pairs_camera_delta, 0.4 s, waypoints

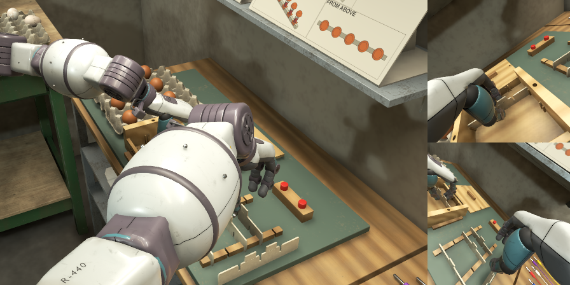R 65 102 937, -1 81 58, 63 -45 64, 49, tips 22 22 153, 30 92 155, 6 92 155. L -87 12 1239, 4 81 59, -90 28 -33, 19, tips 21 -39 153, 29 -78 155, 5 -78 154. Base. Camera 801, 2 -81 -58

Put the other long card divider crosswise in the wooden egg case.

R: position x=+0 y=+0 z=+0 grip=-27 thumb thumb_x=+0 thumb_y=+16 thumb_z=+0 index index_x=+0 index_y=-14 index_z=+0 middle middle_x=+0 middle_y=-12 middle_z=+0 | L: position x=+0 y=+0 z=+0 grip=+1 thumb thumb_x=+0 thumb_y=+0 thumb_z=+0 index index_x=+0 index_y=-1 index_z=+0 middle middle_x=+0 middle_y=+0 middle_z=+0 | base forward=+0 left=+0 turn_left=+0.0
